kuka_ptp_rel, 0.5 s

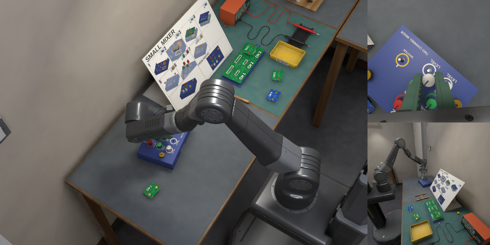R joints -22 48 76 -15 77 -30, 561 75 120, -23 -36 -91, -84 54 0, 17. Torso joints 450. Base. Camera -75 752 1652, 34 -41 -85, -83 -56 -6

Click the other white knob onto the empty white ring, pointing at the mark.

PTP_REL {A1 0.41, A2 0.40, A3 1.70, A4 -0.51, A5 -2.35, A6 0.13}
GRIP(0.0)
